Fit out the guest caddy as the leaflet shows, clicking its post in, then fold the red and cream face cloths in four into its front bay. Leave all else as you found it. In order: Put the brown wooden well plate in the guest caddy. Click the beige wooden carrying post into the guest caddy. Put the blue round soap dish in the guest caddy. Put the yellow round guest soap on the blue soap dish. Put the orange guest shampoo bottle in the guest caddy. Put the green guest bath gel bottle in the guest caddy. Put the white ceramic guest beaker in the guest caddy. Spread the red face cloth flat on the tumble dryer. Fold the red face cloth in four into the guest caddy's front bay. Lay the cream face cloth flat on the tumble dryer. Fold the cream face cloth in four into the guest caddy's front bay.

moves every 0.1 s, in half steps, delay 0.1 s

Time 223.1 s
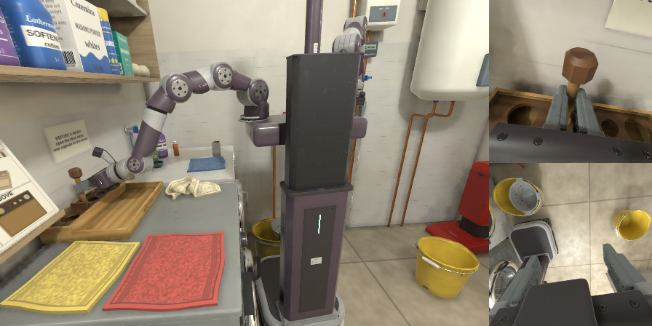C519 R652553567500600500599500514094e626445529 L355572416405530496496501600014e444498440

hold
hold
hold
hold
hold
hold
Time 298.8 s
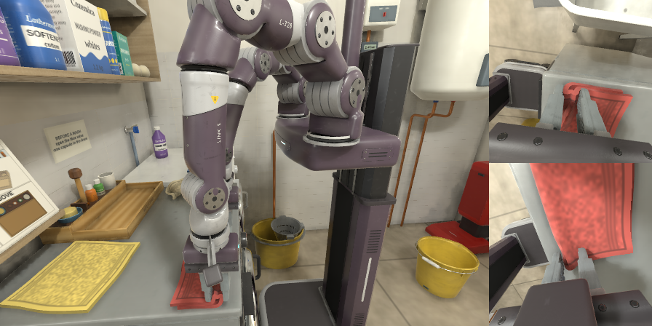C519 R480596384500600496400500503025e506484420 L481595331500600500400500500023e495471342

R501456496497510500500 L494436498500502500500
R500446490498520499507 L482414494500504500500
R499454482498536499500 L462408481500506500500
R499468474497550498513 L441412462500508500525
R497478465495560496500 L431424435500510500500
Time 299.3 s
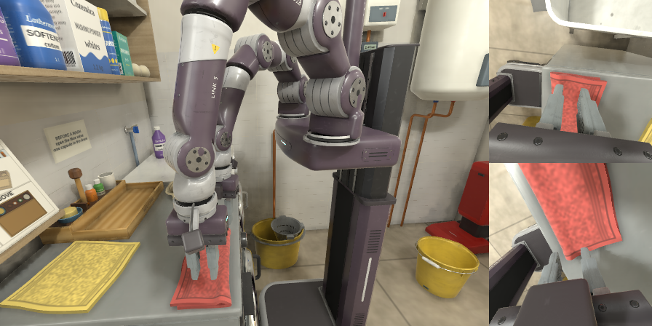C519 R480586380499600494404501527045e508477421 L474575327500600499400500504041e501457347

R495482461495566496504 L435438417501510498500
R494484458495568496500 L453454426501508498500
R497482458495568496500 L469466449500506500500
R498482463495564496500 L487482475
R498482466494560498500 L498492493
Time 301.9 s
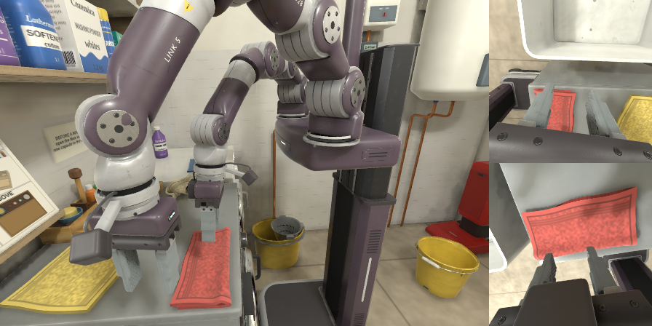C519 R476579356490599490500510599049e511484413 L463564311500600500400500510048e501458343

R487544507508498529500
R484550508509498532500
R482552507507498533500
R487552507507498530500
R489546504505498524500
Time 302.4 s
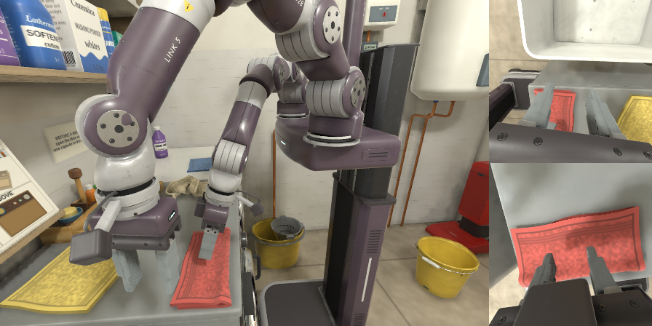C519 R472592358465594497496502600049e515495409 L463564311500600500400500510048e501458343

R495540504503500515500
R498532503
R500524503
R500516503
R502512504
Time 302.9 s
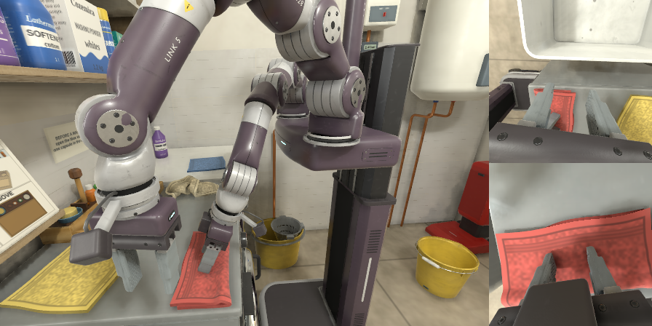C519 R471599358459591498496500600048e517503408 L463564311500600500400500510048e501458343

R502512504500500500490
R502512504500500500490
R502512504500500500490
R502512504500500500490
R501512506501500498490
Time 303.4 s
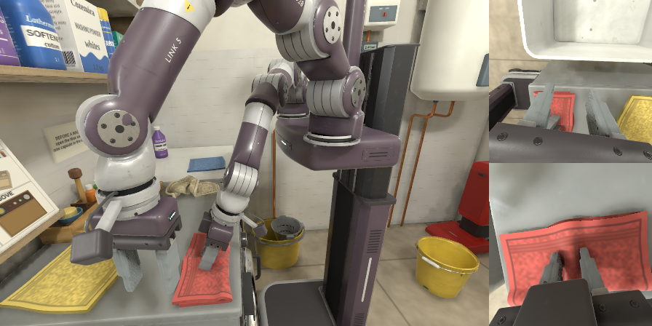C519 R471599357459591498496501600029e517503407 L463564311500600500400500510048e501459343

R501512506501500498490
R500512507500500500490
R500512507500500500490
R500512507501500498494
R500512507503500500494
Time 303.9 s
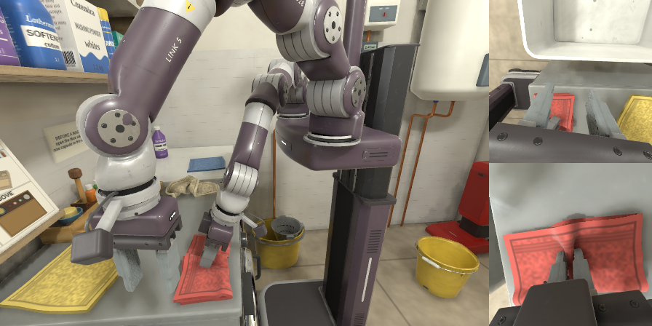C519 R471599357459591497496501600010e517503408 L463564311500600500400500510048e501459343

R498512509503500500495
R500512507500500500495
hold
hold
hold
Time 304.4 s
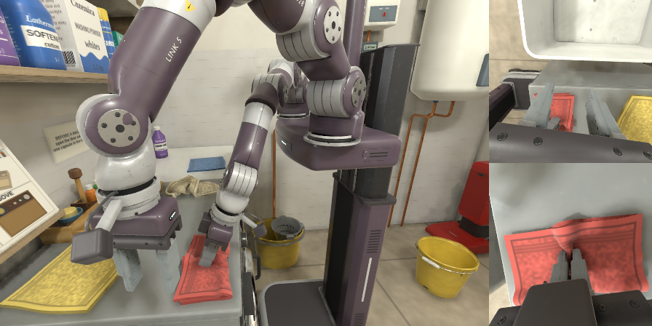C519 R470599357459591497496501600009e517503408 L463564311500600500400500510048e501458343

R500494507
R500474507
R499440504502500501500
R503410502
R504396501500500503500
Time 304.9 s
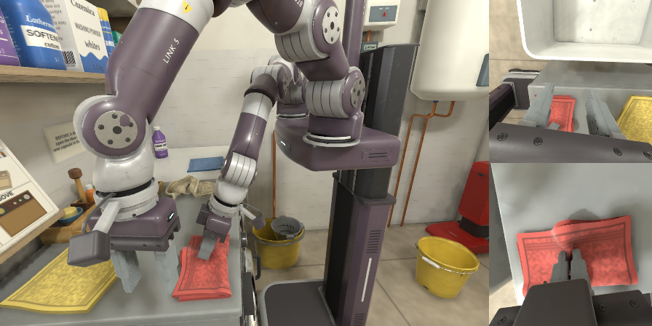C519 R470589357458591498496501600008e517493409 L463564311500600500400500510048e501458343

R504396501
R500396503502500501500
R494398505502500501500
R475412519502502504500
R455430533
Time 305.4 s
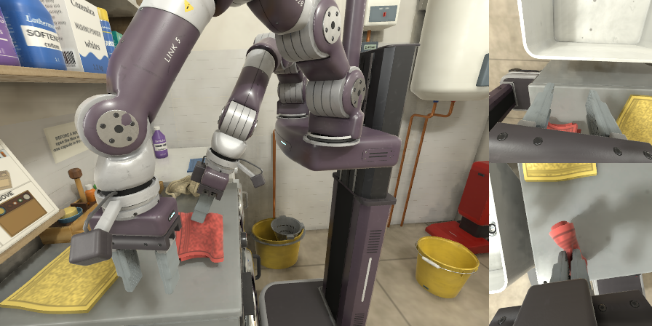C519 R468563359456590498496501600008e519475413 L463564311500600500400500510048e501458343

R432456546499500504500
R418478555499500504500
R411492561501500506500
R409498564501500506500
R409498564501500506500
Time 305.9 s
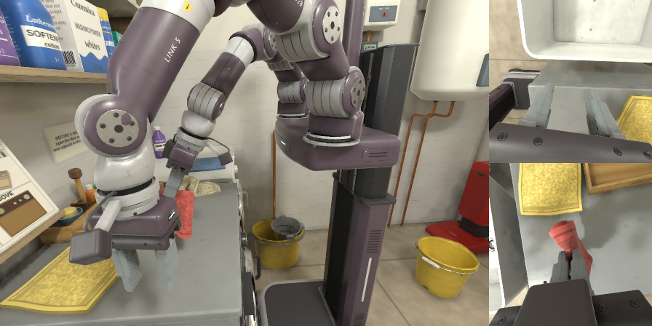C519 R447558372453588498496500600008e509471422 L463564311500600500400500510048e501458343

R409498564501500506500
R407498562
R408500561499500504500
R408498561498500506500
R410498562500500507500
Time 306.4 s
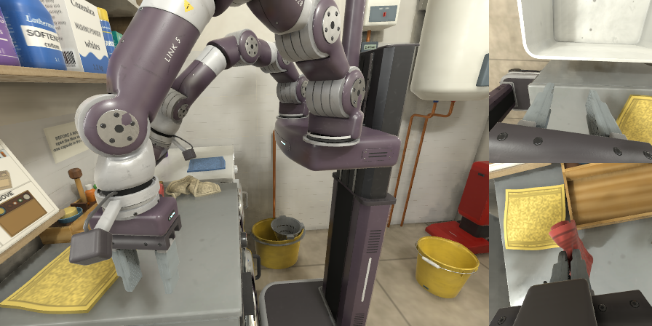C519 R425558386451587498496500600008e498473428 L463564311500600500400500510048e501458343

R410498562
R410498562501498506500
R410498562500498507500
R412502563
R421508561498500506500
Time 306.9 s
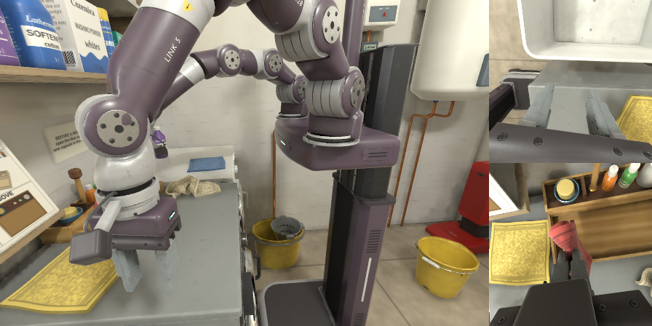C519 R399559403447585497495500600008e484482438 L463564311500600500400500510048e501458343

R431518561
R452532554496500505500
R475542546495500504500
R490550543493498502500
R498550542490498500500
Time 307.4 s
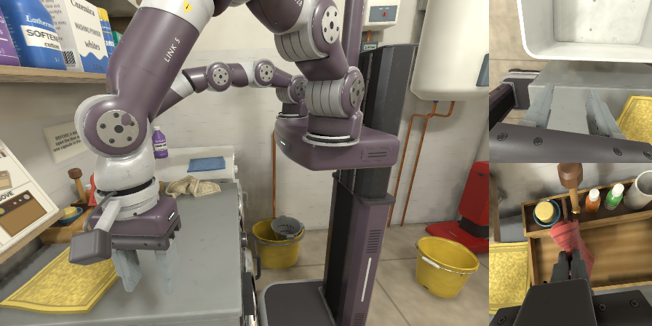C519 R387568416445584494495503600008e477492445 L463564311500600500400500510048e501458343

R499546547487498500500
R501542551486498499500
R501536551483496499500
R502534554481496498500
R499530554480496500500
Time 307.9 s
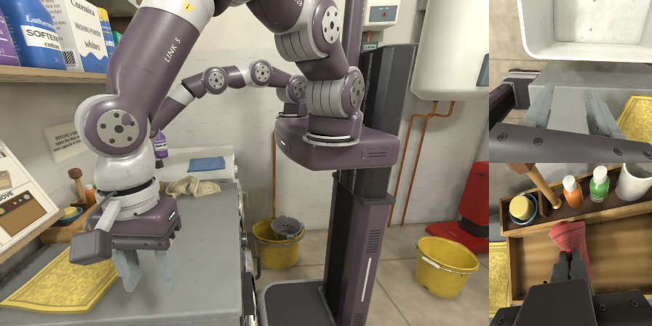C519 R386578428446583484493515599008e474493453 L463564311500600500400500510048e501458343

R500530556481496498500
R500526553483496499500
R501524551483496499500
R500522550483498499500
R500520550483498499500
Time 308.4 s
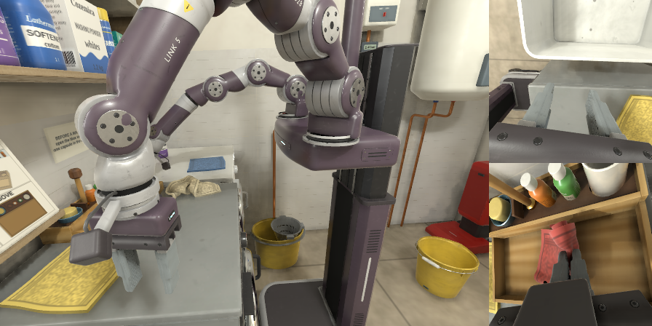C519 R386586441448580470491530595008e473500466 L463564311500600500400500510048e501458342

R498520552483496499500
R500520550486496499500
R502516540488498499500
R502510527490500500500
R502504514
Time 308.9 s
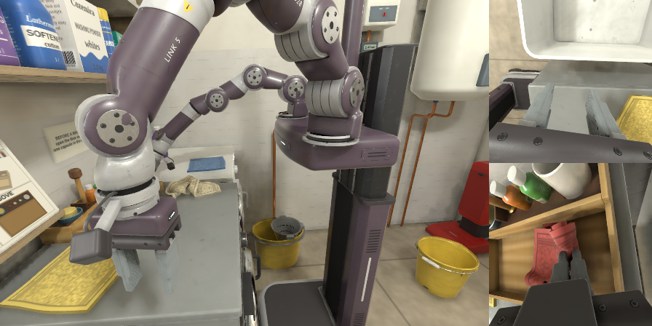C519 R385592453450576459490542590008e474512477 L463564311500600500400500510048e501458342

hold
R503498502
hold
R503498502500500500505 L504498505
R503496502 L503498522500494500500
R502496501500500500513 L505500546500488500500
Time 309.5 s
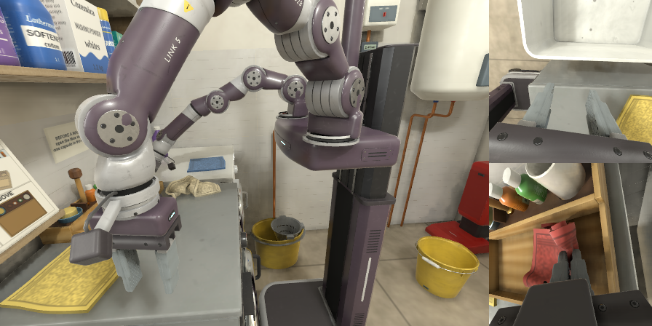C519 R385592454450576459490542590013e474512478 L463564311500600500400500510048e501458343

R502494501 L507502583500478500500
R503494502 L508504612500472500500
R502482507 L509504627500468500500
R504470511500498500500 L510504628500468500497
R515450517502492501500 L511504631502466501500
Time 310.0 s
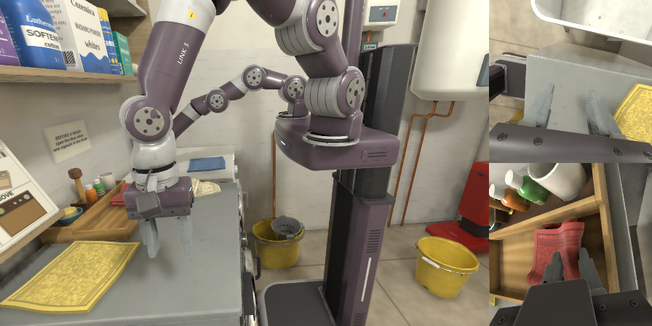C519 R385591454450576459490542590026e474511478 L464566333500600499401500490048e500453354

R530442523505484504508 L510504628502466501500
R561448529512468507500 L510506628503466500500
R589464532518452509515 L510506628503468500500
R606476533520442510500 L510506628503468500500
R610482534523440510500 L510506628502466501500
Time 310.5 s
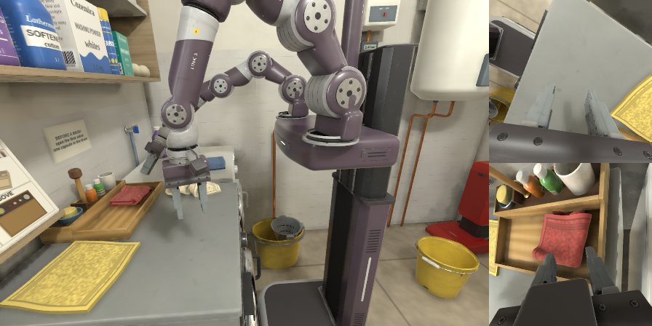C519 R399579461457577454464532587046e482494484 L466568369500600499409500458045e497449377

R607486531521442509500 L507506626502466501500
R605486530521442509500 L509506627503468500500
R607486531521440509500 L509506627503468500500
R610486534523438510500 L509506627502466501500
R612486535523438510500 L507506629502466501500
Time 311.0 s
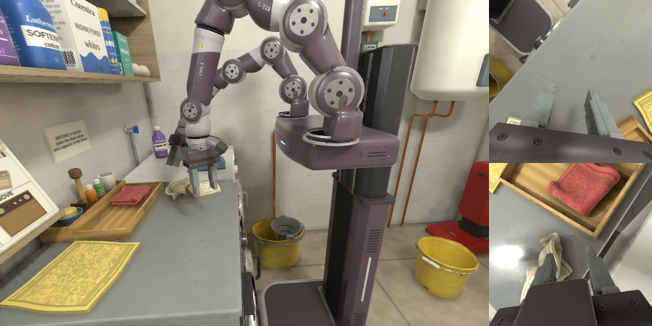C519 R426575470474583451422512562046e495482488 L467570402500600499425499434045e498451398

R607486534521442509500 L509508630503466500500
R583488526516454505500 L509508627504468501500
R555492517512468501500 L508508624504468501500
R528496506507484500500e502484501 L505508625503468500500e504516541
L507506623503468500500
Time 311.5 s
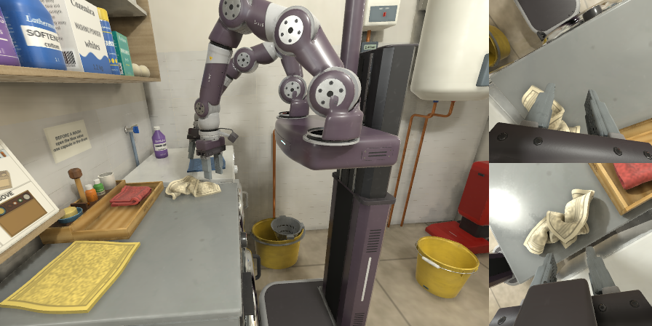C519 R446572477487588455404500528046e503474489 L469572435500600499448499414045e500457418

L505506599502474501500
L506504568502482501500
L503500532
L503498510
hold
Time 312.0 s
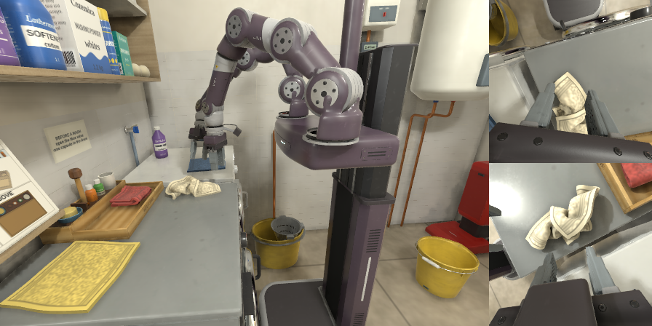C519 R447572477487589456404500527046e503474489 L470573453500600499463499407045e502461426

hold
hold
R503498500
R502498497 L500500497
L499500494
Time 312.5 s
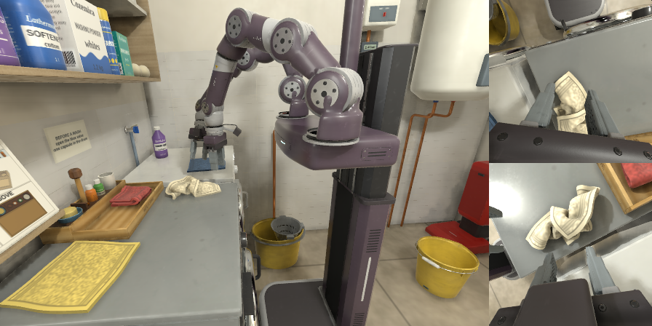C519 R447572477487589456404500527046e503474489 L469573454500600500463500407045e502461426

hold
hold
hold
L503514500500498503497
L502536501502498504500
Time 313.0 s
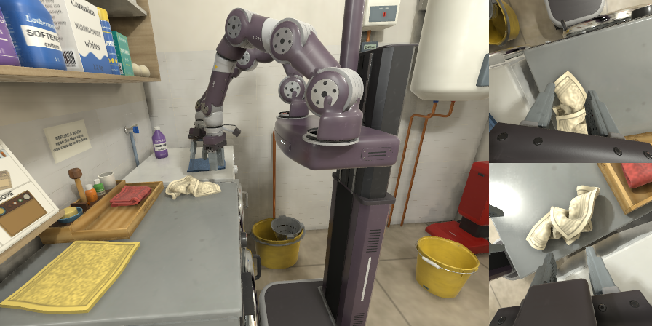C519 R447572477487589456404500527046e503474489 L469573453500600500463500407045e502462426

L498564503504498508492
L496580505506496509489
L498582503506496509500
L499574502504498508500
L500554500
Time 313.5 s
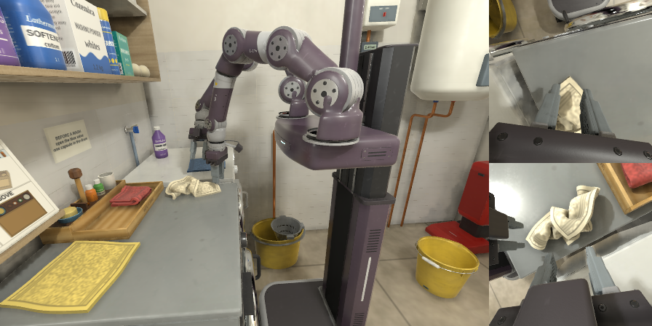C519 R447572477487589456404500527046e503474489 L468591454494600502466500406031e498476431

L503540500
L501526498
L501518498
L501508498
hold
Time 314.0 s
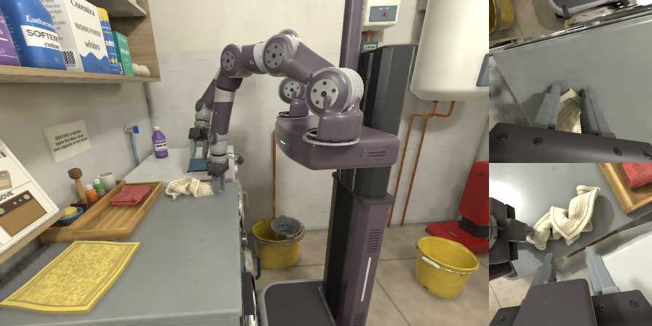C519 R447572477487589456404500527046e503474489 L467600455492600503466500406031e496481432

hold
hold
L503502500500498500490
hold
L504502498500500500497
hold
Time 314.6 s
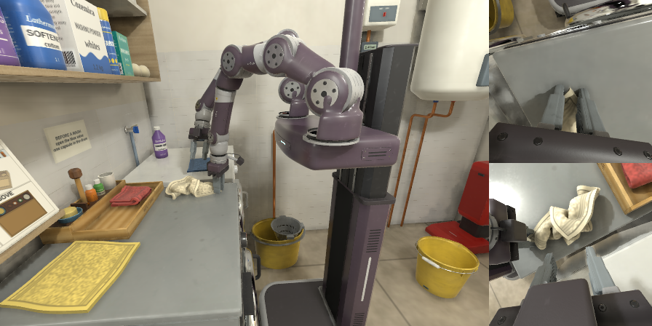C519 R447572477487589456404500527046e503474489 L467600455492600503467500406022e496482432

L502502497500500500490
L501502498
L501502498500500500495
L498502499500500500495
hold
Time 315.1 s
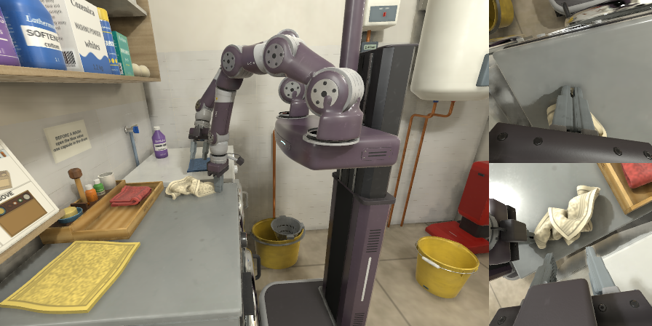C519 R447572477487589456404500527046e503474489 L467600455491600503466500406004e496482432

hold
hold
R500510490497498500500 L502502497501500498490
R498524483494498501500
R497542475492498501500 L502504497500500500500
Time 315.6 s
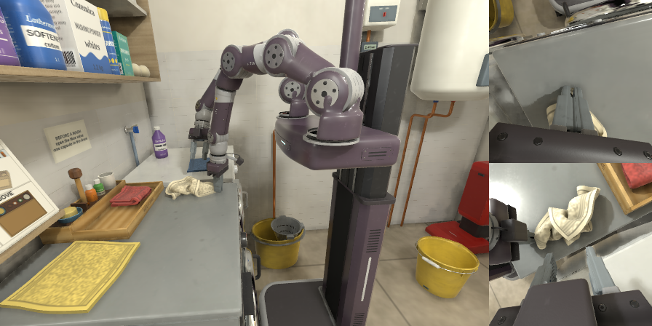C519 R447574475488588455403500526046e501476489 L467600455492600503466500406004e496482432

R496554469490498503500
R495558466490498503500
R495554471492498504500
R497548478495498504500
R499538482
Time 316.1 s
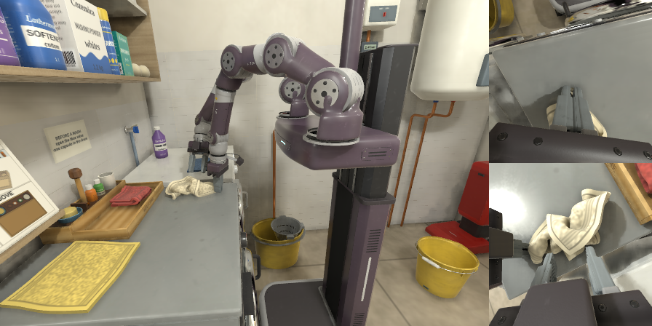C519 R445588468488584448403501524046e496488489 L467600455491600503466500406004e496482432

R500530487
R500524490
R500514493
R501506496500500500490
R501500498500500500490
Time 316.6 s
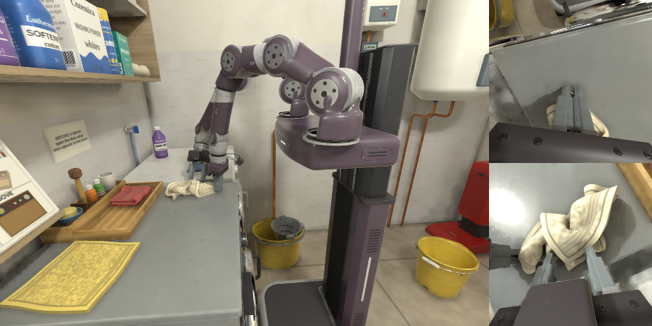C519 R444595466487584447403500524046e494493488 L467600455491600503466500406004e496482432

R501500498500500500490
R501498498500500500490
R501496498500500500490
R501498498500500500490
R502500497500500500490
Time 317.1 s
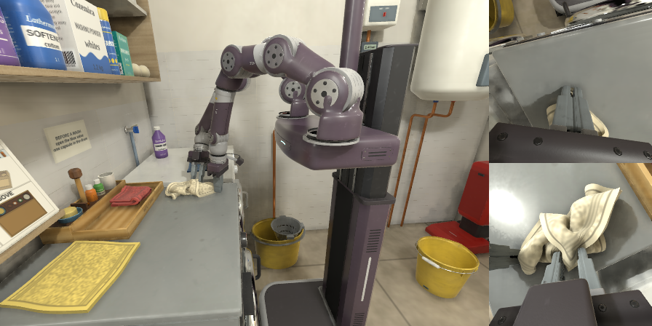C519 R444595466488584447403500524016e494493488 L467600455491600503466500406004e496482432

R501500498500500500492
R501498498502500501493
hold
hold
hold
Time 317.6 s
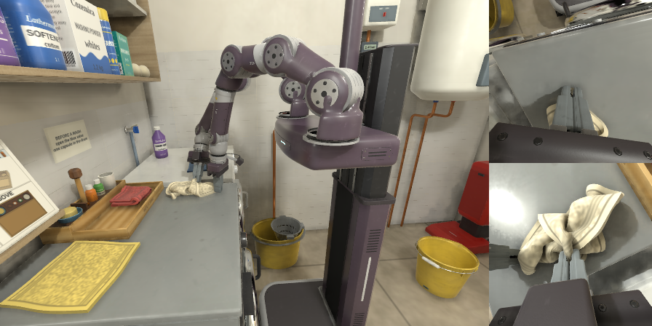C519 R444595466487584447403500524006e495493488 L467600455491600503466500406004e496482432

hold
hold
R500498497
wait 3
R501484498500500500497
R503466500
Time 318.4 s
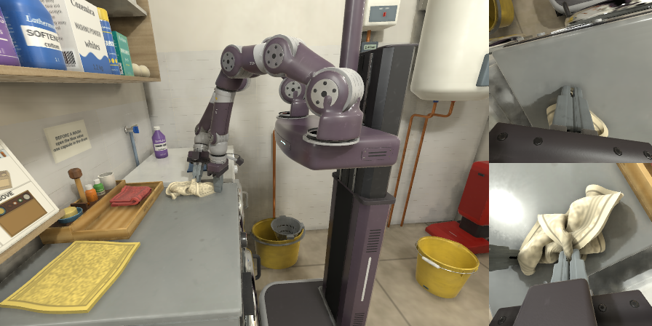C519 R444595466487584447403500524005e494493488 L467600455491600503466500406004e496482432

R503450500
R501448498
R501464498
R501486498498500499507
hold
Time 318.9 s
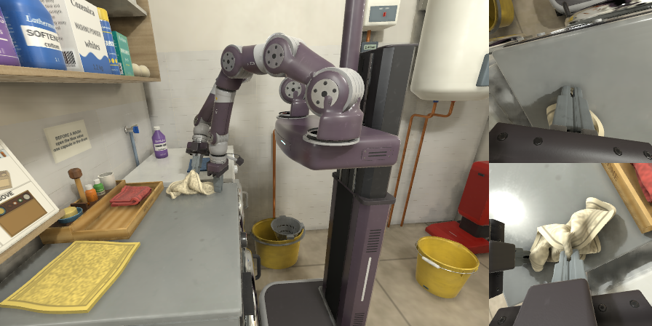C519 R444585466487584447403500524005e497485487 L467600455491600503466500406004e496482432

R501498498500500500507
hold
hold
hold
R501492498502502501500 L501490496498506499500
R501486498504504501500 L496474492497514500500
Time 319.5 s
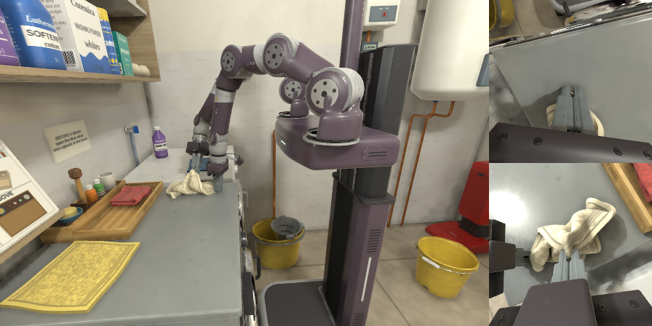C519 R444585466487584447403500524005e497485487 L467600455491600503466500406004e496482432

R501476496507506498500 L491450488495524504500
R499468494510508497500 L488434483494532505500
R498462493511510498500 L481430478492536504500
R495462494511510498500 L477432475490538503500
R490462493510510497500 L473436469489538504500
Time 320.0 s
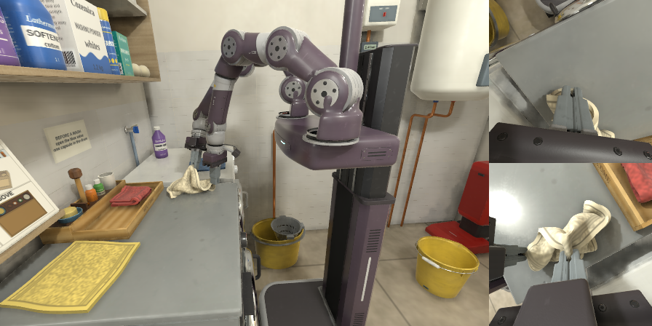C519 R444578465485587454405499530005e500478485 L464588452489599501446495416004e498471428

R488462493510510497500 L470442467491536506500
R486460492510510497500 L465444463491536506500
R484460491512510497500 L462448461491536506500
R482458491511510498500 L459450458491538506500
R482460491511510498500 L457452457491538506500
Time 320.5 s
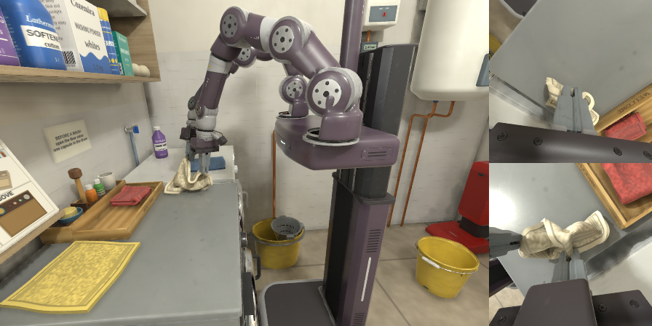C519 R439568464483592465408498539005e502468480 L454572442484599497420486441004e499460419

R483460489510510497500 L457452457492536504500
R480458490510510497500 L457452457491536506500
R480458490511510498500 L457452457491538506500
R482460491511510498500 L458454456491538506500
R483460489511510498500 L457452457491536506500
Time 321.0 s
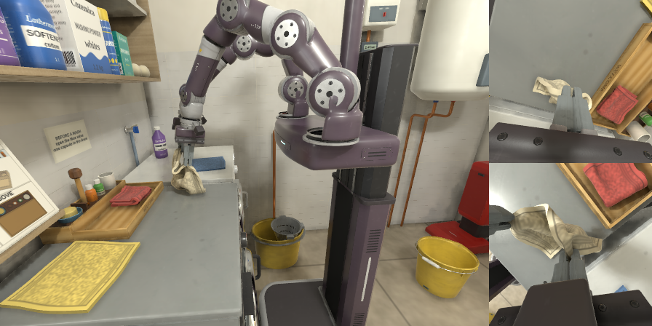C519 R434557462482595475412495547005e501463476 L443560431479598496406479473003e498453411

R482460491511512498500 L457452457491536506500
R483460489512510497500 L458454460491536506500
R482460491510510497500 L458454460491536506500
R482460491510510497500 L459454458491538506500
R482460491511510498500 L457452457491538506500
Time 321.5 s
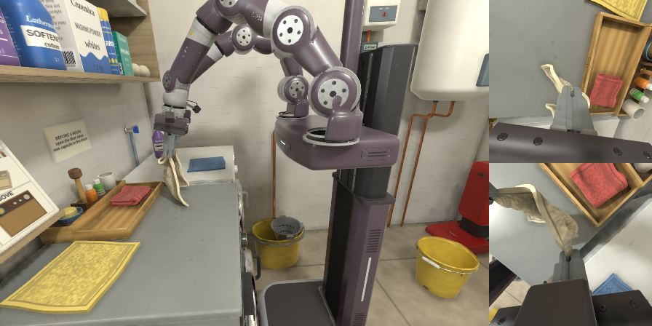C519 R429547460482597486417492555005e500459472 L431548420474596496404474506003e498449403

R483458489511510498500 L459452458492536504500
R483460492511510498500e484484485 L462456461492534504500e495498484
R488468493508508499500e484484488 L469466469494528505500e496498479
R491480496506506499500e489490492 L479474479495520504500e497500485
R497488498 L490486490e496500492
